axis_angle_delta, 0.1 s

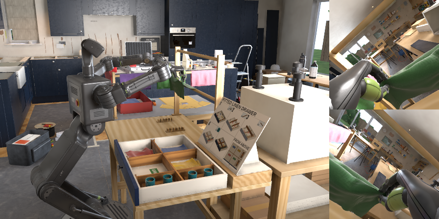R 649 -58 361, 43 -10 -90, 87 -22 44, 0, tips 16 38 124, 24 50 125, 5 49 124, -10 43 56, -22 42 51. L 712 167 360, 42 -13 -90, -86 27 -44, 0, tips 16 -41 122, 23 -54 124, 6 -53 123, -10 -43 56, -22 -42 51. Base. Camera -535 -1588 717, 54 79 -28, 83 -56 0

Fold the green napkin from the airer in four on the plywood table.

right position: -2.1 -0.7 -0.2; rotation: 0.18 0.98 0.00 2.9; thumb: 0.1 1.4 -0.5; index: -0.2 -0.8 -0.3; middle: 0.0 -0.6 -0.3; ring: 0.0 0.0 0.0; little: 0.1 -0.1 0.0
left position: -2.1 -0.7 -0.2; rotation: 0.38 0.91 -0.16 3.2; thumb: 0.1 -1.0 -0.4; index: -0.1 0.6 -0.2; middle: 0.0 0.3 -0.1; ring: 0.0 0.0 0.0; little: 0.0 0.0 0.0
base: 0.0 0.0 0.0
